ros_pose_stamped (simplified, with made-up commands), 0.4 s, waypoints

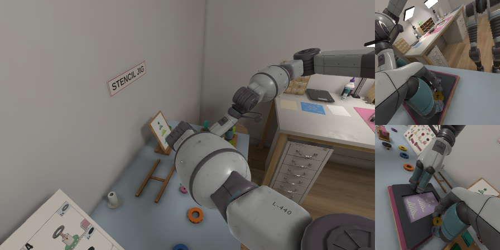R 652 -255 47, -2 0 -100, 88 48 -2, 18, tips 20 37 153, 34 77 154, 8 76 154. L 676 -104 45, 0 -1 -100, 74 68 -1, 18, tips 21 -38 152, 34 -77 154, 9 -75 153. Base. Camera 693 402 625, 13 -81 -57, -99 -16 1
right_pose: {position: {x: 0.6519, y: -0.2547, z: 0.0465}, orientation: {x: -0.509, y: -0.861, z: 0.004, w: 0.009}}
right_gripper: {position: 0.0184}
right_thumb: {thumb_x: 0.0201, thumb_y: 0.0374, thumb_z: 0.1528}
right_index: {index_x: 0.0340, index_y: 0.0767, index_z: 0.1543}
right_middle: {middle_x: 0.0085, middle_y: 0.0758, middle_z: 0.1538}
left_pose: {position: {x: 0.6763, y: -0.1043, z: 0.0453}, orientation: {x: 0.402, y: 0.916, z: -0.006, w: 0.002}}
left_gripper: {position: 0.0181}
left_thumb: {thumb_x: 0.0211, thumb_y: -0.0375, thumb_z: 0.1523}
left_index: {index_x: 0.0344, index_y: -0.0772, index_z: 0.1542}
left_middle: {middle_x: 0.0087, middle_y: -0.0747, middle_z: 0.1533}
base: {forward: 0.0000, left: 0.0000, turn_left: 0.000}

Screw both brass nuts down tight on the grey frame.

right_pose: {position: {x: 0.6516, y: -0.2548, z: 0.0455}, orientation: {x: -0.766, y: -0.643, z: 0.007, w: 0.004}}
right_gripper: {position: 0.0037}
right_thumb: {thumb_x: 0.0271, thumb_y: 0.0724, thumb_z: 0.1388}
right_index: {index_x: 0.0309, index_y: 0.0593, index_z: 0.1481}
right_middle: {middle_x: 0.0077, middle_y: 0.0603, middle_z: 0.1468}
left_pose: {position: {x: 0.6735, y: -0.1046, z: 0.0462}, orientation: {x: 0.687, y: 0.727, z: 0.000, w: 0.000}}
left_gripper: {position: 0.0029}
left_thumb: {thumb_x: 0.0255, thumb_y: -0.0700, thumb_z: 0.1394}
left_index: {index_x: 0.0308, index_y: -0.0596, index_z: 0.1475}
left_middle: {middle_x: 0.0081, middle_y: -0.0605, middle_z: 0.1466}
base: {forward: 0.0000, left: -0.0001, turn_left: 0.000}
